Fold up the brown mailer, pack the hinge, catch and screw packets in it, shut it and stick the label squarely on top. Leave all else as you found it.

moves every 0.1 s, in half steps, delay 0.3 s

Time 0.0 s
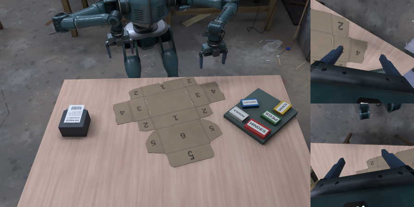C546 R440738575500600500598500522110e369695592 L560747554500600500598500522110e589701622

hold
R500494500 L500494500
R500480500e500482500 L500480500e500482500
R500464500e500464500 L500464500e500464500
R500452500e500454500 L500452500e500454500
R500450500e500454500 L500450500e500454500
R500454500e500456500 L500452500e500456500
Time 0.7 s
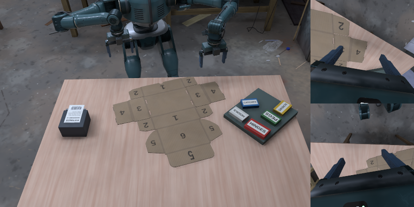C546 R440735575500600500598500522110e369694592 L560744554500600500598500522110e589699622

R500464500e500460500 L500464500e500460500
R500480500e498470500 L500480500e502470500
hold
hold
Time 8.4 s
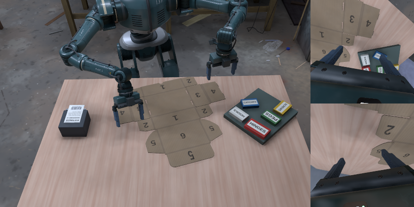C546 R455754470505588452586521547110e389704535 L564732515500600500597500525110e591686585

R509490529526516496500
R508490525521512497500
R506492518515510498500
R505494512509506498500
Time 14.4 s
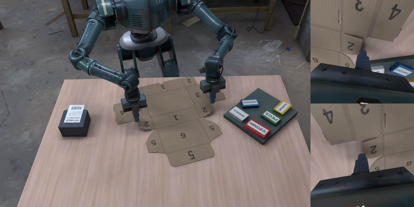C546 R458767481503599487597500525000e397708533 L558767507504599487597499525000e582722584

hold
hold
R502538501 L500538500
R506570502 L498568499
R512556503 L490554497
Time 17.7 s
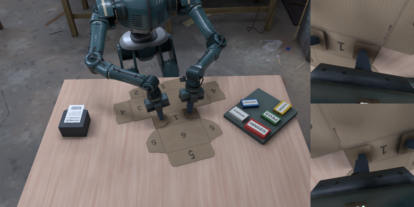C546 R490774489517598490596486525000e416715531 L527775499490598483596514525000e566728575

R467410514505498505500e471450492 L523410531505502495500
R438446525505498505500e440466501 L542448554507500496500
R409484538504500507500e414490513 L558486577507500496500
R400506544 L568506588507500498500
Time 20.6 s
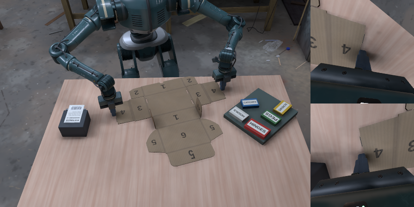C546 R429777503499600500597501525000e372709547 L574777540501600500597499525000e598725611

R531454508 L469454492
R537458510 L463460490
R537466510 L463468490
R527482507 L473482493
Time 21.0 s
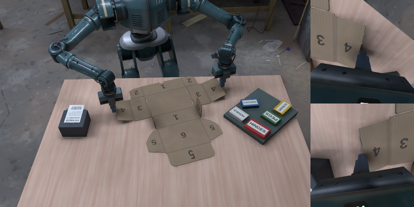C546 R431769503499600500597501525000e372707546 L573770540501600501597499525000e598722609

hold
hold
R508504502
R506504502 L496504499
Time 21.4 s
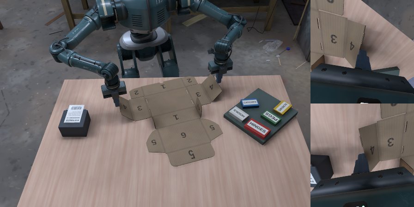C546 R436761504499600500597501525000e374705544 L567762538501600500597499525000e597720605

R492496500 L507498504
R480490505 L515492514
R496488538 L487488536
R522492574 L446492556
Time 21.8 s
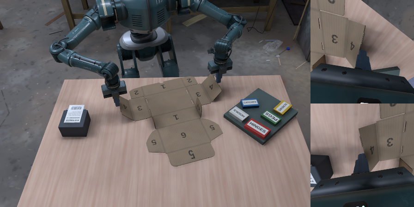C546 R436761504499600500597501525000e374705544 L567762538500600500597500525000e597720605

R532496591 L427496566
R532500593e497500503 L427500566
R531514589e504506499 L430514562
R527532577e509518498 L438534556
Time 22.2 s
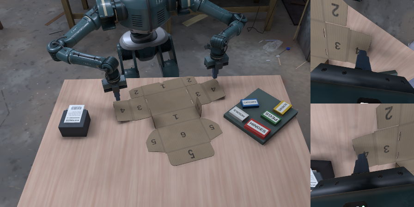C546 R438759515500600500597500525000e371705546 L561760547500600500597500525000e599720609

R517564552e506528502 L461564537
R508582525 L483582518
R500566508 L497566505
R499538502 L499538502
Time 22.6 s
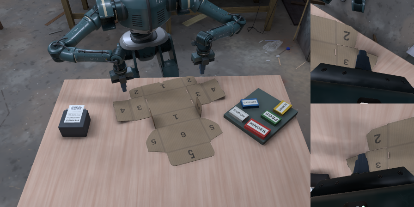C546 R444764533500600500597500525000e371707547 L547765560500600500597500525000e598724612

R500522500 L500522500
R500516500 L500514500
R501508498 L500508500
L500508500500498500500
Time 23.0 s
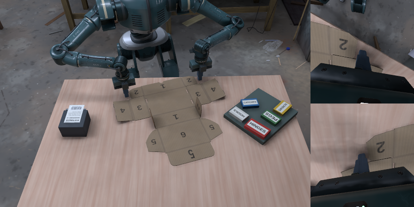C546 R444777535500600500597500525000e372713548 L546778561500600500597500525000e597729616

hold
hold
R503504503 L494506500
R507502506 L489502503
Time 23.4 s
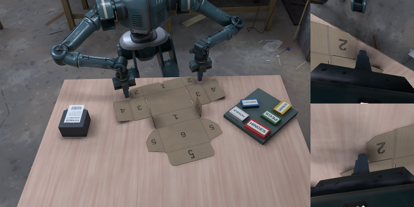C546 R444777535500600500597500525000e372713548 L546778561500600500597500525000e597729616

R514500510 L481500501
R520500509 L480500499
R514492504 L485492496
R508484502 L493484496
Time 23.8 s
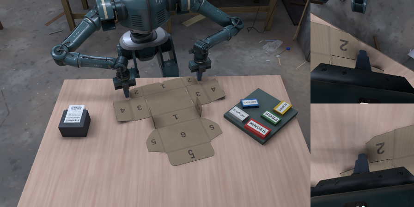C546 R445777535500600500597501525000e372713547 L545778561500600500597500526000e597729615

R510470503 L490470497
R515460504 L485460496
R523456506 L479456494
R523460506 L477460494e499482473
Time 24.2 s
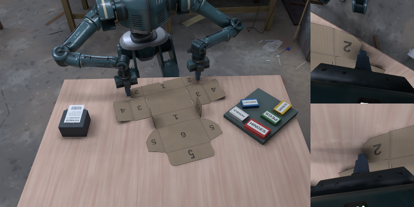C546 R447775536499600500597501525000e374713546 L543776561501600500597499526000e596730613

R496478499 L502480501e516466496
R469498492 L531500508499502502500
R469504492 L531504508
L512500503
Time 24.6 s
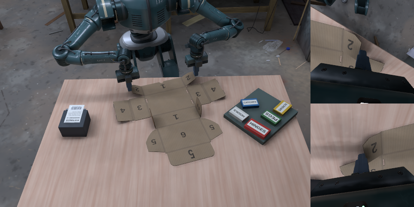C546 R450767537499600500597501525000e376711544 L540767560501600500597499525000e595727608

hold
hold
R500536500 L502536499
R502568499 L501568498
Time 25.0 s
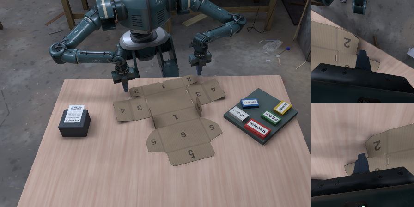C546 R445767535500600500597500525000e372710547 L545768562500600500597500525000e599723612

R510554501 L490554497
R517512505e515504489 L483512495
R519472507e514488485 L481474495
R521446506 L481448495
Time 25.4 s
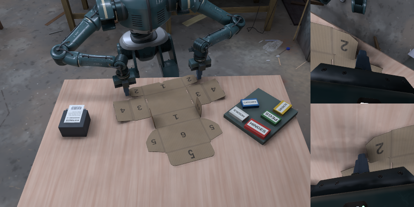C546 R445776535500600500597500525000e372713548 L545777561500600500597500525000e598726614

R527444507 L475446493
R533454509 L469454492
R536464512 L463464490e486490457
R540470513501500498500 L459472489499500502500e487480453
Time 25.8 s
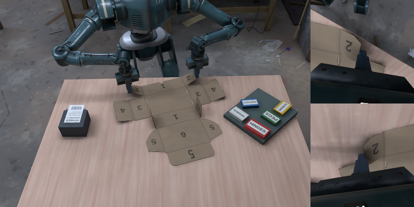C546 R449769536500600500597500525000e375712545 L541770560500600500597500525000e596726610

R545478512502500494500 L455480488499500504500e489478456
R545488512502500492500 L455488488498500508500e488484466
R539504510502500494500 L461502490498500508500e489496479
R533516509502500494500 L469514492498500508500
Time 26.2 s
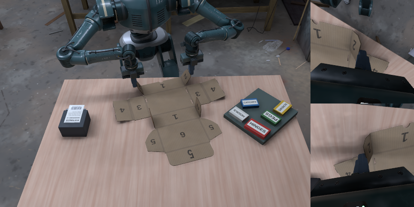C546 R458762539501600500597499525000e382710540 L533763558499600500597501525000e594724601

R535520509502500492500 L467518491498500508500
R537518510503500490500 L461516490498500508500
R536520512503500490500 L461520490497500510500
R532524511502500492500 L467524491497500510500
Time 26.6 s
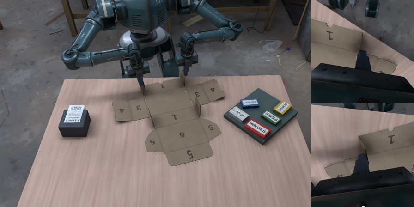C546 R466763541506600501597494525000e388712537 L525764556494600498597506525000e591723596

R529526508502500494500 L472528495
R523528506502500494500 L479528494499500504500
R517526505 L483528495
R512524503 L488524497
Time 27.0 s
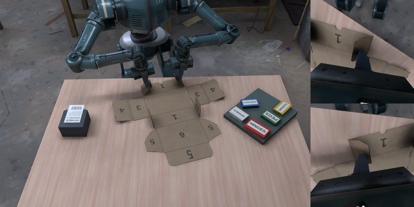C546 R473768543512599503596488525000e392716537 L517768554488599497596512525000e587727594

R508520502 L492520498
R504516501 L496516499
R502510501 L498510499
hold
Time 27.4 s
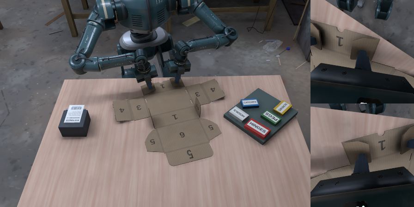C546 R476773543513599503596486525000e395720537 L514774553487599496596514525000e585730593

hold
hold
R500456500499490504500 L500456500499512496500
R498414499496478507500e515450475 L502414501500524492500
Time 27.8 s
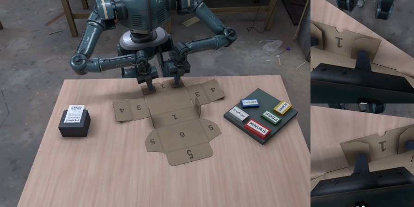C546 R477775544514599503596486525000e395721537 L513776553487599496596514525000e584731593

R500394500494472509500 L502396501500528492500e494442451
R502402499494472507540 L502404501500530492540e500426452
R514440485494470500540 L504440501500532494540e504442470
R526480470494466492540 L508478502499534496540
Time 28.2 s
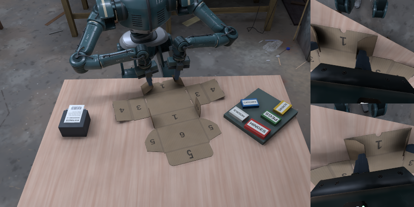C546 R477763544510599503593490535000e397716535 L514764553490599498599510514000e584728589

R534500463494464490540 L510500503499536496540
R534500463493464488540 L510502503499536498540
R534500463493466488540 L510500501501536498540
R534502463493466488540 L510500501501536498540
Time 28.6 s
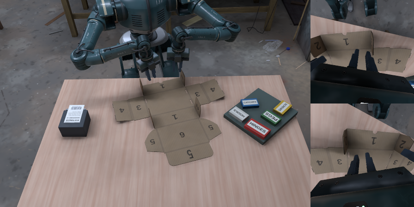C546 R481752539511599500582490556025e401708532 L515753553494600499599506489025e584716583

R536502466493466488540 L510500501499536498540
R535502468493464488540 L510500503499536498540
R536506472493464488535 L510500503499536498540
R537512479493466488500 L510502503501536498535
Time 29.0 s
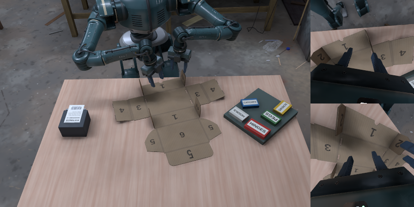C546 R488753531520598499564488576061e404709531 L517753554495600500593505463061e586715584

R538518487493466488500 L510502503501536498500
R539524494493464488500 L510500503499536498500
R540528496493464488500 L510500503498536499500
R540528498493466488500 L510500501501536498500
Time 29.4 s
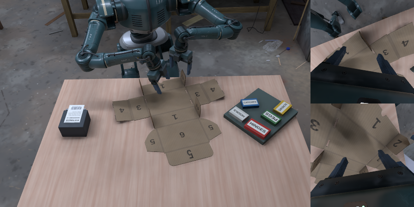C546 R496754526528596501540487591097e407710531 L519753554496600501579503439097e587714585

R541528500493466488500 L510500503501536498500
R541528500493466488500 L508500502499536498500
R539530502493466488500e524512502 L510500503499536498500
R535534501493466488500 L510500501499536498500
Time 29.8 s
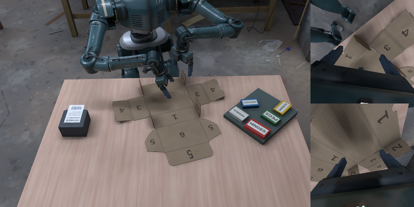C546 R505760525536593505514490598100e411715531 L521753555498600501560502420110e588713586

R527546499491466485500 L510500503499536498500
R516560500489468485500 L508504502501532498500
R506562502492480492500 L506520502500520500500
R502552501497494497500 L502540501
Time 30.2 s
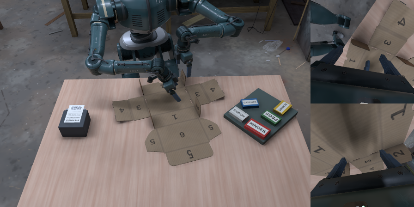C546 R513767525542590510487495599100e416718532 L523753555500600500536500407110e589712587

R500534500 L500550500
R499534502 L501554496
L501554496
L501548498
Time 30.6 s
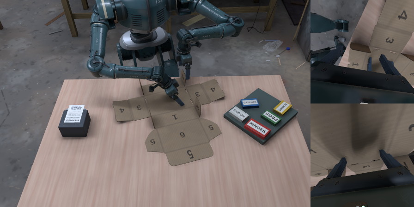C546 R514776525547587511475501597100e416724534 L524760556500600500524500403110e590714589

L501528496
R499534502
L502502499
hold
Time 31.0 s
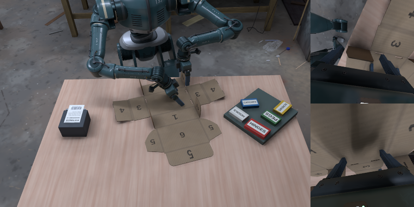C546 R514776525547587511475501597100e416724534 L524769556500600500524500403110e590718591

L502500494
L505500483
L507498473
L507490473
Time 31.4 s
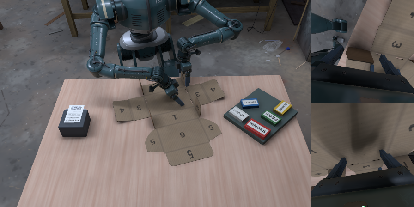C546 R514776525547588511475501597100e416724534 L524770555500600500524500403110e590719591

L506480477
L510474471e499478487
L512470464
L514470454
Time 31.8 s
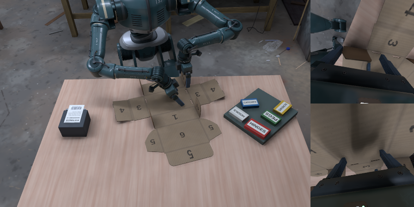C546 R514776525547588511475501597100e416724534 L524768552500600501524501403110e589718590

L516472446
L515480444
L515488442
L517496442
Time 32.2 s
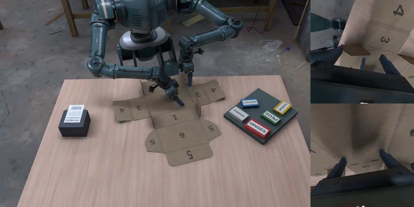C546 R514776525547587511476501597100e416724534 L526761546499600502524502403110e589714587

L517504444
L515510450
L513516458
L511518466
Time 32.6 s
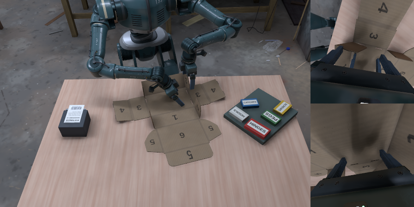C546 R514776525547587511476501597100e416724534 L529757536499600502524502403110e586711583

L508518475
L506516485
hold
hold
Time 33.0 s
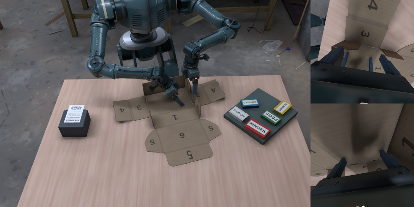C546 R514776525547587511476501597100e416724534 L531758528499600501524501403110e584711580

hold
R499506504501500504460
R497474503501500504460
R497436503501500502460
R498406501500500500460e496452482
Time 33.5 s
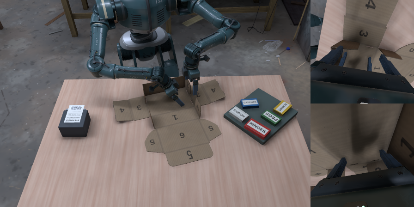C546 R514776525547587511476501597100e416724534 L531758527499600501524501403110e583711580

R496404507500500500460
R494412517499500502460
R486440544499500502463
R481472572
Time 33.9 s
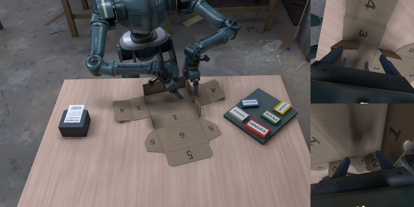C546 R514764525546588511476500597073e416718532 L531758527499600501525501403110e583711580

R482510576
R486540561502502501500
R493564535
R497572512501500498486
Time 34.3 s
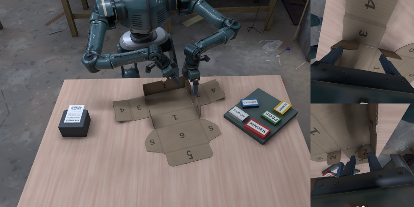C546 R511750535545588511476501597037e413713531 L531758527499600501525501403110e583710580

R500562500e493526511
R501544496500500500500e498514506
R501522496
hold
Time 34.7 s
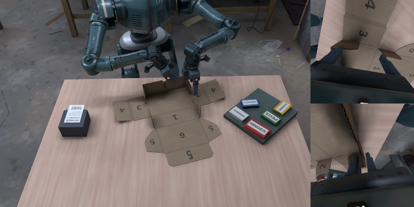C546 R509762543546588511477500597018e411719533 L531758527499600501525501403110e583710580

hold
R500500500500500500488
hold
hold
